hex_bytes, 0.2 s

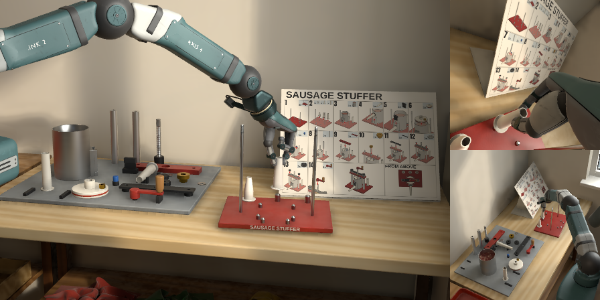R 140 419 1525, 0 100 0, 87 0 49, 6, tips 16 31 124, 16 59 125, 7 45 63. Base. Camera 1391, 0 25 97, 100 -1 0

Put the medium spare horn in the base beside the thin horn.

7E27ED862800800800FFF800800800800800800800800800800800800
